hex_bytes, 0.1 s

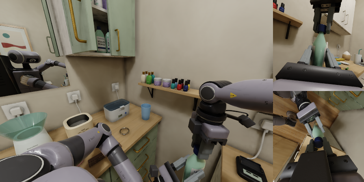R 216 289 233, 0 100 0, 6 0 100, 30. L 212 367 232, 86 -45 23, 26 0 -96, 44. Head 43 18. Camera 474, 0 31 95, 100 0 0

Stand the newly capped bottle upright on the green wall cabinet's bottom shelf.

800800800800800800E5F800800800800800800984800800
